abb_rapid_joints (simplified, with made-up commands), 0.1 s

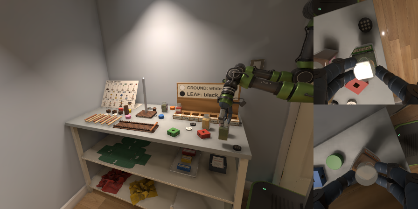R joints -11 -5 109 -13 -66 -161, 494 -164 134, 0 0 -100, -99 12 0, 28, tips 0 -23 145, 12 22 147, -12 21 146. L joints 1 -12 116 -40 -96 -104, 390 296 135, 0 0 -100, 10 100 0, 28, tips 0 23 145, 12 -22 147, -12 -23 147. Torso joints 764. Base. Camera 224 1038 478, 61 -73 -31, -78 -62 -6
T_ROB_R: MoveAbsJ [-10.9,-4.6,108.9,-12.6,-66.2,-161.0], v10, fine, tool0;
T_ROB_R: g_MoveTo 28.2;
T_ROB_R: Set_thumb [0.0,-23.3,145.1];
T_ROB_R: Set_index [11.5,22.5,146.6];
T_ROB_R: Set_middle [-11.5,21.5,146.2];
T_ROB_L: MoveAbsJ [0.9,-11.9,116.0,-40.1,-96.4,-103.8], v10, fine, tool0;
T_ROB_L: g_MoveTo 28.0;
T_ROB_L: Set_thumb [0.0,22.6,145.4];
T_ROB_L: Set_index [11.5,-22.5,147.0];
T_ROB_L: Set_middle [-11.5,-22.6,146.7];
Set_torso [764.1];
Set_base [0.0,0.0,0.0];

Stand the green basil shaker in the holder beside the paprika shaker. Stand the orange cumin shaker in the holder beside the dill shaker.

T_ROB_R: MoveAbsJ [-10.9,-4.5,108.9,-12.5,-66.3,-161.0], v10, fine, tool0;
T_ROB_R: g_MoveTo 13.3;
T_ROB_R: Set_thumb [0.0,-18.6,144.1];
T_ROB_R: Set_index [11.5,17.5,145.6];
T_ROB_R: Set_middle [-11.5,17.6,145.3];
T_ROB_L: MoveAbsJ [0.9,-11.8,116.0,-40.1,-96.5,-103.9], v10, fine, tool0;
T_ROB_L: g_MoveTo 13.4;
T_ROB_L: Set_thumb [0.0,17.6,144.0];
T_ROB_L: Set_index [11.5,-18.1,146.0];
T_ROB_L: Set_middle [-11.5,-17.7,145.6];
Set_base [-0.1,-0.1,0.0];
